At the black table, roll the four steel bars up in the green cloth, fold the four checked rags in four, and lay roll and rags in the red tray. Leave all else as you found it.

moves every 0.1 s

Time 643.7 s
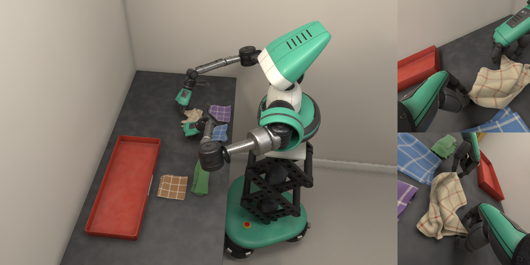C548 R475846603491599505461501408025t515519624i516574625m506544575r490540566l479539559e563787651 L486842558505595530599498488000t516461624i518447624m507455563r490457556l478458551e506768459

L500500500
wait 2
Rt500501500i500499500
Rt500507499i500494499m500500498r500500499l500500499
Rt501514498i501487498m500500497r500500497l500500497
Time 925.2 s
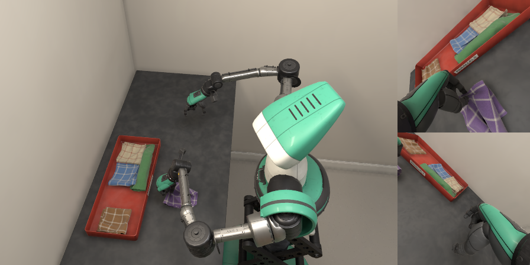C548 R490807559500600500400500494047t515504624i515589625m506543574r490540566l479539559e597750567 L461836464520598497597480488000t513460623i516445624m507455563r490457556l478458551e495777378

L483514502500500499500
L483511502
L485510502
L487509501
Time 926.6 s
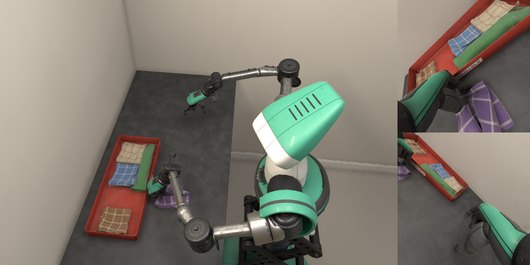C548 R490807559500600500400500494047t515504624i515589625m506543574r490540566l479539559e597750567 L451843465520598497597480488000t513459623i516445624m507455563r490457556l478458551e495781383

L500500500500500502500t504482493i503518492
L500500500501500502500t503488495i502513495m500500502r500501502l500501501
L500500500501500503500t501499499i498502499m499501506r500501503l501501503
L501500499500500503500t500509502i495493501m499501510r500502508l501503506
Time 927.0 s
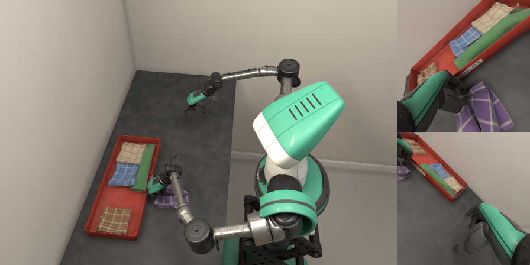C548 R490807559500600500400500494047t515504624i515589625m506543574r490540566l479539559e597750567 L451843465516599498598483488000t513460623i517445624m506456567r490458559l479459553e496781382

L501500500500500503500m500501507r500501505l501502507
L500499500500500503500t501511501i498490501m500500505
L500499500501500503500t500504500i499497500r500500502l500500502
L500499500501500504500t500505500i499495500l500500501
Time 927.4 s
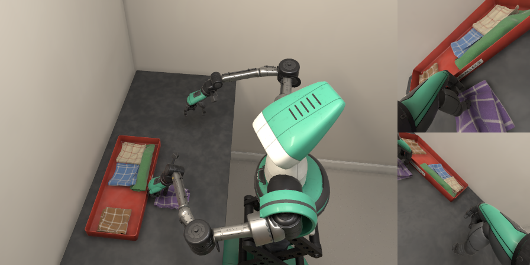C548 R490807559500600500400500494047t515504624i515589625m506543574r490540566l479539559e597750567 L451843465512599499598488487009t515470624i515437625m506456574r490459564l479461559e496781381

L500500500500500504500t500502500i500498500r500500502
L500499500500500504500t500505500i500495500r500500502
L500498500500500504500t500502500i500498500e499496498
R500500499 L500497500501500504500t501504500i500495500
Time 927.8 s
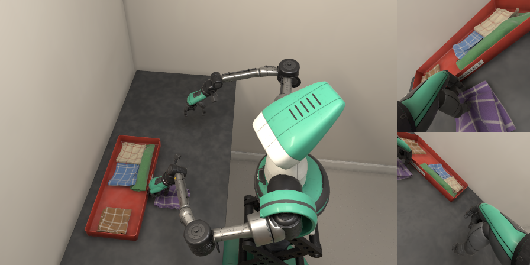C548 R490807559500600500400500494047t515504624i515589625m506543574r490540566l479539559e597750567 L451842465507600499599493488015t515474624i515433625m506456574r490460566l479461560e496781381

R500500496t500502500i500498500 L500496499501500504500i500497500
R499502492t500504500i500495500m500500499r500500499 L501492499501500503500t500504500i500496500
R498503487t500502500i500498500m499500500r499500500 L502489499500500503500
R497505480t500504500i500496500r499500500 L503485499501500502500
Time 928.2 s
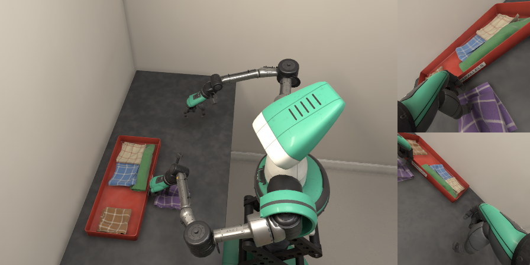C548 R489808555500600500400500494042t515507624i515586625m506543574r490540566l479539559e597750567 L451839465502600500599498487021t515478624i515428625m506456574r490460566l479461560e495779379

R496506475499501500500t500510500i501490500m500500498r500500498l500500498 L504484498501500502500t500501500
R495508468497502500500t500503500i500498500m501500500r501500500l500500501 L506484494503500501500
R494508462495502500500t500505500i500494500m501500500r501500500l501500500 L508487490505500501500t500501500i500499500
R494509456493502501500t500499500i500502500m500500501r500500501l500500501 L510490486507500500500
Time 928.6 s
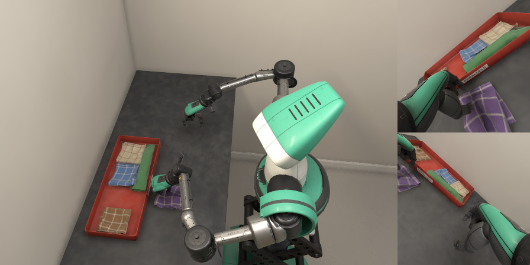C548 R487811544500600496400500496034t515513624i515580625m507543574r490540565l479539559e593752568 L453834463500600504599500487022t515479624i515428625m506456574r490460566l479461560e496778374

R493509452492503501500t500501500i500501500 L511491484508500499500
R492510451492503501500i500501500 L512491484508500498500
R492510450492503500500t500502500i500498500 L512492483508500498500t500501500i500499500e509497471
R492510451491503501500t500504500i500495500 L512492484508500498500
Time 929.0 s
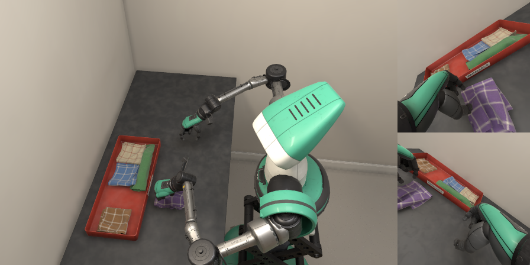C548 R484816522499599484400499501032t515515624i515579625m506543574r490540566l478539559e585759570 L458830456502599516599500488023t515480624i516427625m506456574r490460566l479461560e499778363

R492510451491503501500t500502500i500498500 L512491483508500499500
R492511451491502501500t500504500i500496500 L512492483508500499500
R493510451492502500500t501509499i501491499m500500497r500501498l501500498 L512492483508500499500t500501500
R493509454492503500500t500501500i500498500m500500501r500500501l501500500 L511493485508500498500
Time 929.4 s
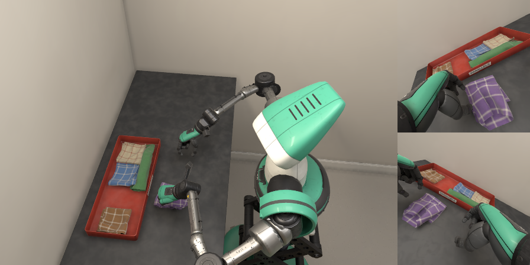C548 R481820502497596473400499505021t516521624i516571625m506543572r490540565l479539559e574770569 L463827450503596527599501488024t515480624i516426625m506456574r490460566l479461560e504777351

R494508459493503501500i500502500m500500501r500500501 L510493486508500498500
R495507470495502501500t499497500l500500501 L507495490506500499500
R497504480497501501500 L505496493
R499502491498501500500
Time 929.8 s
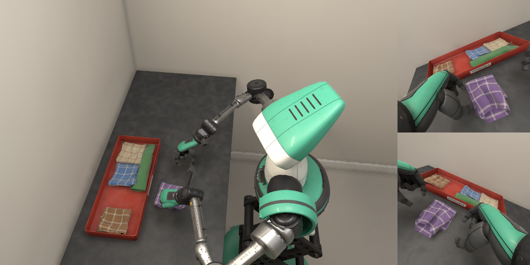C548 R479822491496594467400498507026t515519624i515575625m506543574r490540566l479539560e565779567 L466825447504594534599500488024t515481624i516426625m506456574r490460566l479461560e509777344

R500500497499500500500
L500500500
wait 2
L501500500500502500500
L501500500500503501500
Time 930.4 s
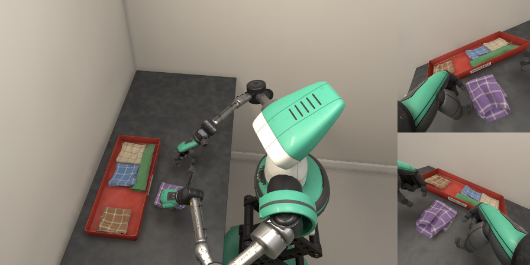C548 R479822490496594466400498507026t515519624i515575625m506543574r490540566l479539560e565779567 L466825447504594533599500487024t515481624i516426625m506456574r490460566l479461560e509777344

L502501501498506501500
L503501501497509502500
L504501502496513503500
L504501501496515504500
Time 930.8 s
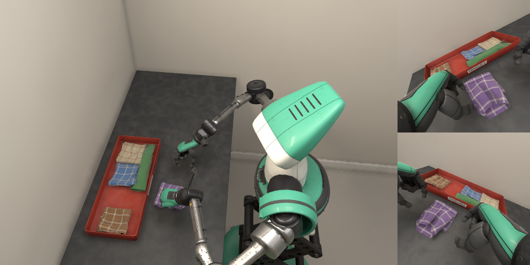C548 R479822490496594466400498507026t515519624i515575625m506543574r490540566l479539560e565779567 L467825447505595529597502475024t515481624i516426625m506456574r490460566l479461560e509777343

L505502502496517504500
L505502501495518504500e500493498
L505502502495518504500e499492499
L505502502495518505500
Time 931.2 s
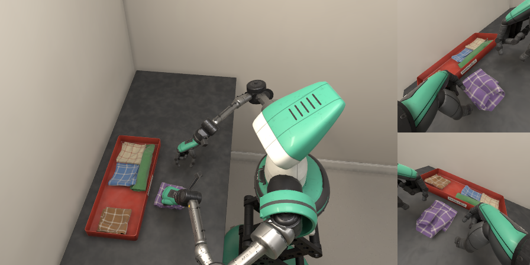C548 R479822490496594466400498507026t515519624i515575625m506543574r490540566l479539560e565779567 L469826447506597521588505453024t515481624i516426625m506456574r490460566l479461560e509774342

L506502502495518505500
L506502501495518504500
L505501501495517504500
L505502502495517504500
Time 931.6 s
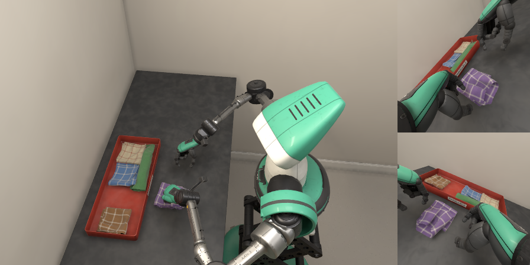C548 R479822490496594466400498507026t515519624i515575625m506543574r490540566l479539560e565779567 L471827448504599513573506432024t515481624i516426625m506456574r490460566l479461560e509773342

L506502502495518504500
L506502502495518504500
L506502502495518505500
L506503502495518505500
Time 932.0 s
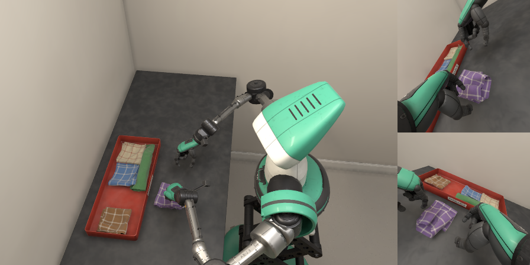C548 R479822490496594466400498507026t515519624i515575625m506543574r490540566l479539560e565779567 L473828448501600506557505418024t515481624i516426625m506456574r490460566l479461560e508771343

L506502502495518504500e496493503
L506502501495517504500e495492505
Re499497501 L506503501495517503500
L506505502496518502500
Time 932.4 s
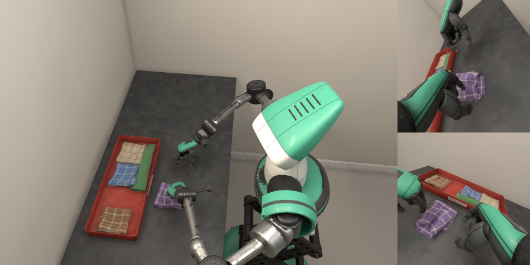C548 R479822490496594466400498507026t515519624i515575625m506543574r490540566l479539560e565779567 L475830448495600499532501405024t515481624i516426625m506456574r490460566l479461560e506769345

L505507502498518500500
L505510502499518499500
L504511502499518497500
L503511503500517496500
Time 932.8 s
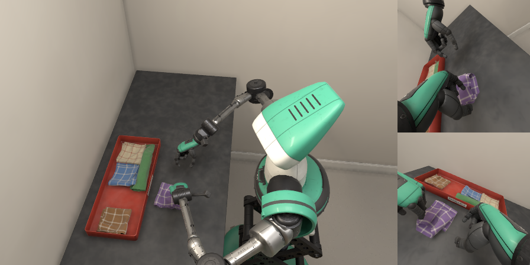C548 R479822490496594466400498507026t515519624i515575625m506543574r490540566l479539560e565778567 L477832449495600498511498401024t515481624i516426625m506456574r490460566l479461560e505770348

L503510503500515496500
L502509502500512497500
L502506501500509498500
L501504500500505499500
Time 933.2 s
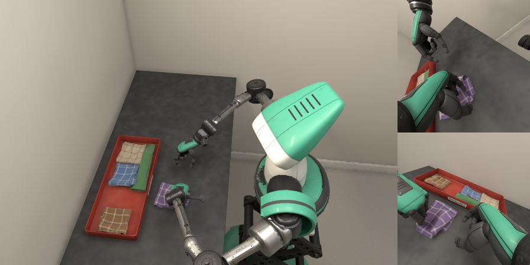C548 R479822490496594466400498507026t515519624i515575625m506543574r490540566l479539560e565778567 L478836450499600498491498400024t515481624i516426625m506456574r490460566l479461560e503774351

hold
L500501500500501500500
L500500500
hold
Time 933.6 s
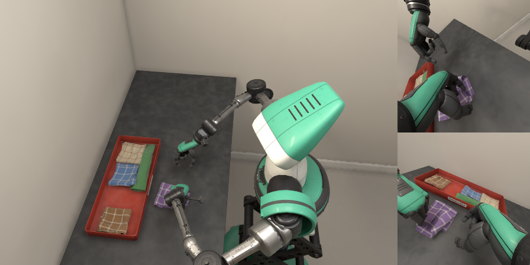C548 R479822490496594466400498507026t515519624i515575625m506543574r490540566l479539560e565778567 L478837450500600498487498401024t515481624i516426625m506456574r490460566l479461560e503774351

hold
L500503500
L500507499
L500512499
L500514498
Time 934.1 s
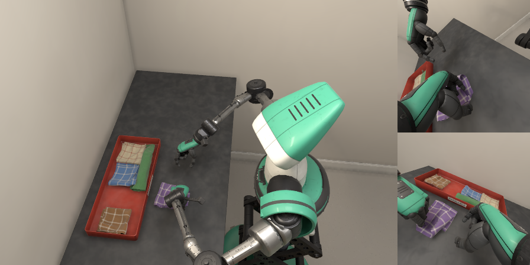C548 R479822490496594466400498507026t515519624i515575625m506543574r490540566l479539560e565778567 L478840450500600498487498401024t515481624i516426625m506456574r490460566l479461560e503775351

L501514498
L501512496
L500508494e502499497
L499504492
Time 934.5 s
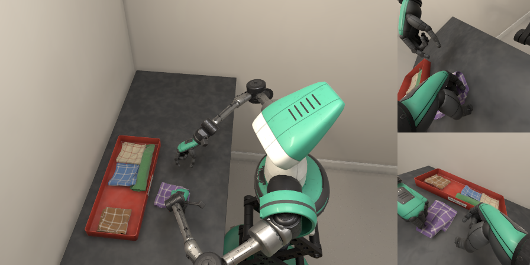C548 R479822490496594466400498507026t515519624i515575625m506543574r490540566l479539560e565778567 L479845449500600498487498401024t515481624i516426625m506456574r490460566l479461560e504777351

L499500492
L501500491
L502499491
L502499492
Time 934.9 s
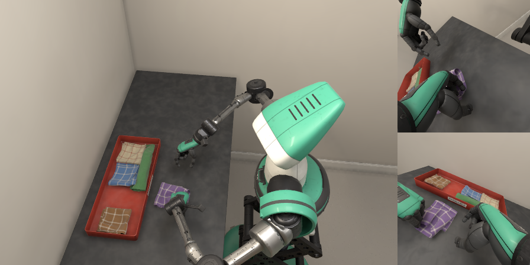C548 R479822490496594466400498507026t515519624i515575625m506543574r490540566l479539560e565778567 L479845445500600498487498401024t515481624i516426625m506456574r490460566l479461560e506776348

L502499494
L501500495
hold
hold
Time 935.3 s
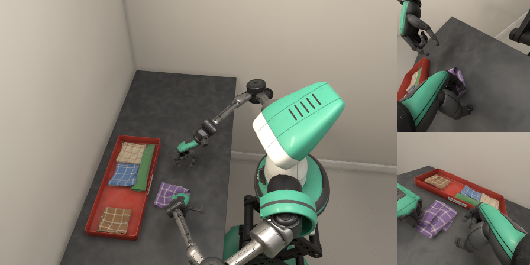C548 R479822490496594466400498507026t515519624i515575625m506543574r490540566l479539560e565778567 L479845443500600498487498401024t515481624i516426625m506456574r490460566l479461560e507776346

hold
L500500498
L501500496
L501500493
L501499492
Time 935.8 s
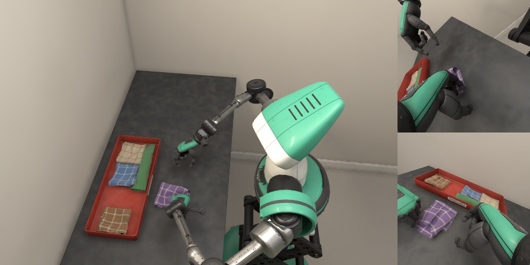C548 R479822490496594466400498507026t515519624i515575625m506543574r490540566l479539560e565778567 L479845442500600498487498401024t515481624i516426625m506456574r490460566l479461560e507776345

L501497491
L500494491
L499490494
L499486499
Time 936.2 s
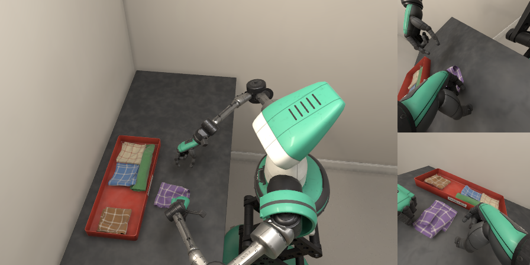C548 R479822490496594466400498507026t515519624i515575625m506543574r490540566l479539560e565778567 L479843439499600498488498401024t515481624i516426625m506456574r490460566l479461560e509775343

L498482506
R500500500 L496481513t500499500
L495484519
L496490523
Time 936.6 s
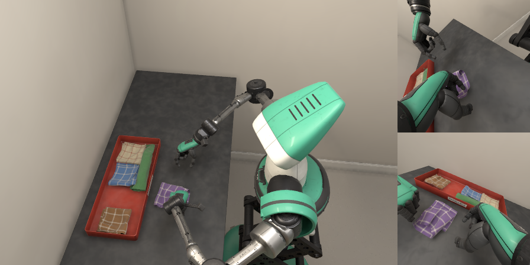C548 R479822490496594466400498507026t515519624i515575625m506543574r490540566l479539560e565778567 L478836443500600498487498401024t515480624i516426625m506456574r490460566l479461560e507774345

L496495526t500496499i500504499m500501499r500500499e486497521
L497498527t500499500i499501500m500501500r499500500e486497523
L497499523t500497500i500503500
L498499516t501493499i501507499m500500498r500500498l500499498
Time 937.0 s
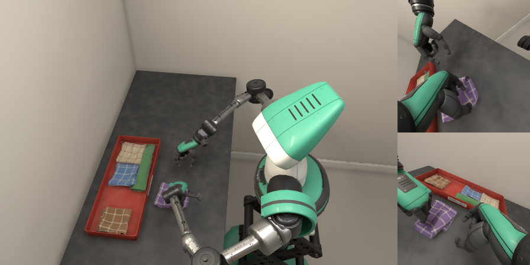C548 R479822490496594466400498507026t515519624i515575625m506543574r490540566l479539560e565778567 L477835453500600498487498401020t515478624i515428625m506457574r490460566l479461560e502773354

L499499508t500501500i500499500m500499500r501500500l500499500
Lr500500501l500500501
L500499500i499496501r500500501
Lm500500501
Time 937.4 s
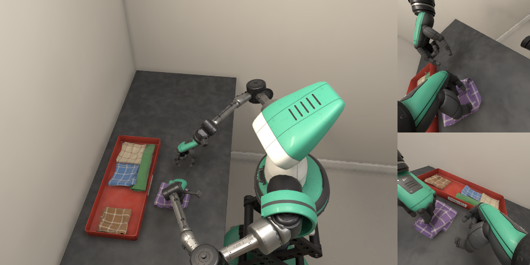C548 R479822490496594466400498507026t515519624i515575625m506543574r490540566l479539560e565778567 L476835455500600498487498401022t515478624i515427625m506456574r490460566l478461560e501773355

hold
L500502501
L498506502501500500500
L497511503502500500500
L496515504503500500500
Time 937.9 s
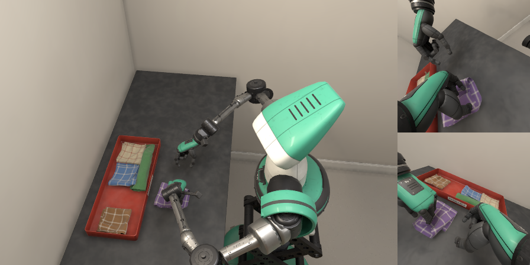C548 R479822490496594466400498507026t515519624i515575625m506543574r490540566l479539560e565778567 L475837456500600499487499401022t515479624i515427626m506456574r490460566l478461560e501774356

L497516504
L498515503
L500513501501500500500
L500510501
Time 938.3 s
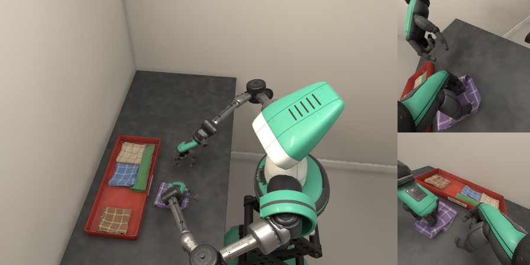C548 R479822490496594466400498507026t515519624i515575625m506543574r490540566l479539560e565778567 L475843457500600501487501401022t515479624i515427626m506456574r490460566l478461560e501778357

L500506500
L500502500500500500500
hold
L500500500
hold
Li500501500
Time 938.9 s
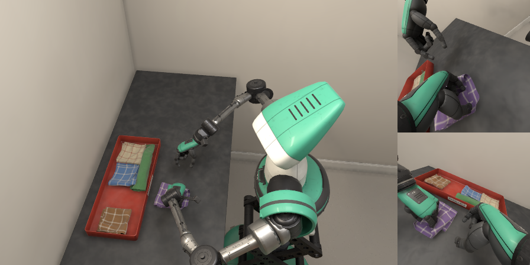C548 R479822490496594466400498507026t515519624i515575625m506543574r490540566l479539560e565778567 L474845457500600502488502401022t515479624i515427626m506456574r490460566l478461560e501779358

Lt500496500i500506499m500500499l501500499
Lt501491499i501510498m500500497r500500497l501500497
Lt501489498i501511498
Lm500500497r500500497l501500497
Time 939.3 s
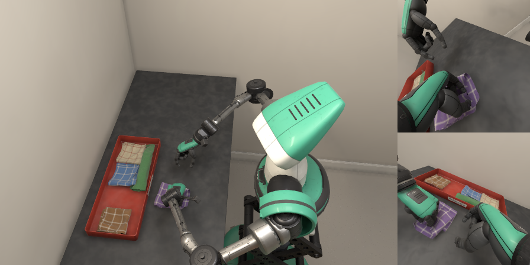C548 R479822490496594466400498507026t515519624i515575625m506543574r490540566l479539560e565778567 L474845457500600502488502401007t516469623i516438624m506456571r490460563l479461557e501779358

L500500499t500497500i500503500m500500497r500500497l501500497
Li500500501m500500497r500500497
Lt499501501i499499501m500500497r500500497l500500498
Lr500499498l500499499
L500499499i500499500r500499500l500499500
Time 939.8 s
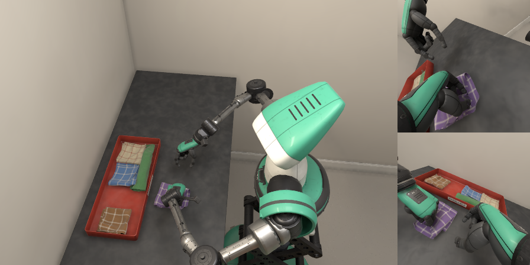C548 R479822490496594466400498507026t515519624i515575625m506543574r490540566l479539560e565778567 L474845457500600502488502401006t515468623i516439625m506456567r490460560l479460554e501779358

Lt500502500i500498500m500500502r500500502l500500502
Lt500504501i500496501m500500505r500502503l501502503
Lt500504501i499496501r500502503l501502503
Lt500501501i499499501m500499503r500500502l500501502
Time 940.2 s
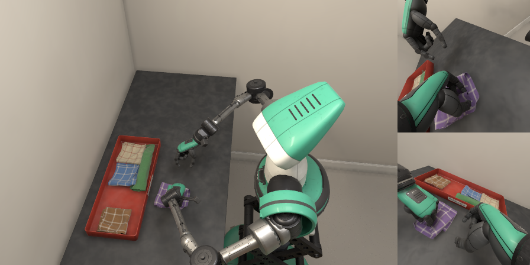C548 R479822490496594466400498507026t515519624i515575625m506543574r490540566l479539560e565778567 L474845457500600502488502401011t515472624i515435625m507456571r491461563l479462557e501779357

Lm500500502r500500502
L500500499t500496499i500504499m500500502r499499503l500499502
Lt500491498i501509498m500501500r499499500l500499500
Lt501487497i502512497m500500497r500499498l500499498
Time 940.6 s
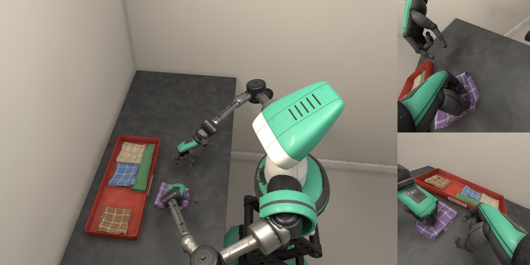C548 R479822490496594466400498507026t515519624i515575625m506543574r490540566l479539560e565778567 L474845456500600502488502401002t515466623i516441624m507457573r490460565l479461558e501779357

Lt501487496i502513496r500500497l501500497
Lt501486495i502513495m500500497r500500497l501499497
L500500499t501491497i502509497m500500497r500500497
Lt500493498i501506498m500500497r500500497l500500498
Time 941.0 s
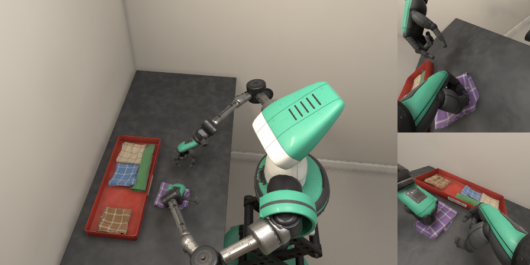C548 R479822490496594466400498507026t515519624i515575625m506543574r490540566l479539560e565778567 L474845456500600502488502401000t516460622i517446623m507456568r490460561l479460555e501779357

Lt500495499i501505499m500500497r500499497l500500498
Lt500497500i500503499m500500497l500500498
Lt500499500i500501500m500500497r500499498l500499498
Lt500500501i499500500m500499498r500499499l500499499
Lt500499500i500501500m500500501r500499501l500499501
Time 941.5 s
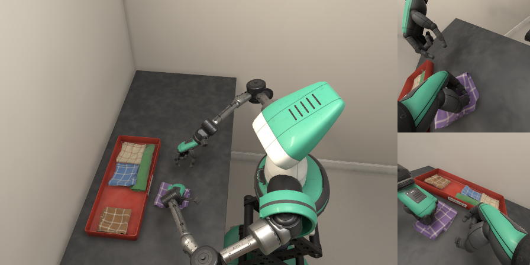C548 R479822490496594466400498507026t515519624i515575625m506543574r490540566l479539560e565778567 L474845456500600502488502401000t516461623i516445624m507456564r490459558l478459552e501779357

Lt500495498i501506498
Lt500492497i501508497m499500500r499499499l500499500
Lm500499498l500500499
Lr500499498l500500498
Lm500499498
Lr500499499
hold
L501498500
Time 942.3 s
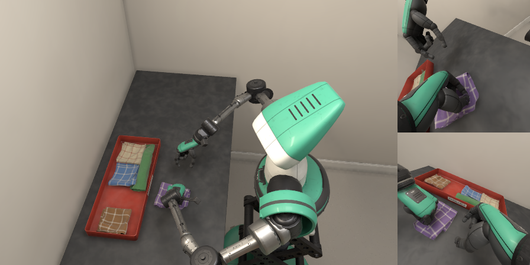C548 R479822490496594466400498507026t515519624i515575625m506543574r490540566l479539560e565778567 L474845456500600502488502401000t516460623i516446624m506455563r490457556l478459551e501779357

L501497500
L502495499
L503494497
L504494496
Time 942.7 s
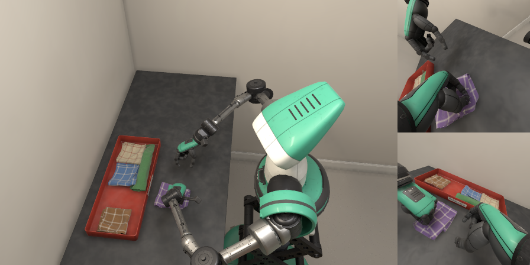C548 R479822490496594466400498507026t515519624i515575625m506543574r490540566l479539560e565778567 L475843455500600502488502401000t516460623i516446624m506455563r490457556l478459551e502778356

L505496494
L506498494
L506499493
L506499493e502495494
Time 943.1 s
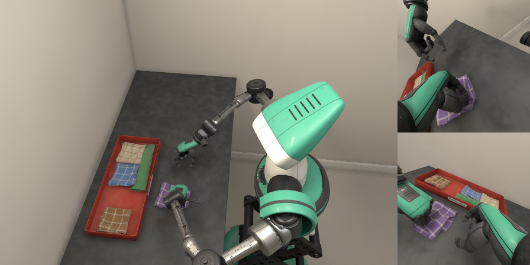C548 R479822490496594466400498507026t515519624i515575625m506543574r490540566l479539560e565778567 L477842453500600502488502401000t516460623i516446624m506455563r490457556l478459551e503778353

L506499493
L505500494
L504503495
L503504496
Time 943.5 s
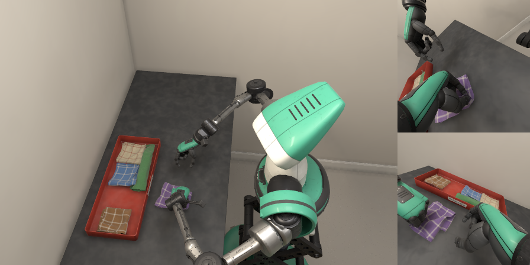C548 R479822490496594466400498507026t515519624i515575625m506543574r490540566l479539560e565778567 L479843451500600502488502401000t516460623i516446624m506455563r490457556l478459551e504777351

L502504498
L501503499
hold
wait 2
L501500499500501500500
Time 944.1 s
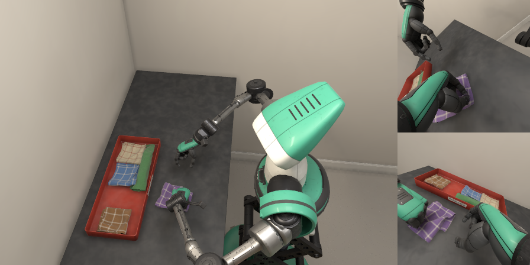C548 R479822490496594466400498507026t515519624i515575625m506543574r490540566l479539560e565778567 L480844450500600502488502401000t516460623i516446624m506455563r490457556l478459551e504777350

L502500497500502500500
L503500495501504500500
L503500494502505500500
L503502495502505499500
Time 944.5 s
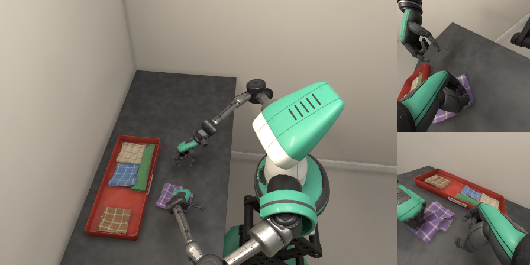C548 R479822490496594466400498507026t515519624i515575625m506543574r490540566l479539560e565778567 L481844449500600503483503402000t516460623i516446624m506455563r490457556l478459551e505778349

L502503496502504499500
L501504498503504499500
L500504499
hold
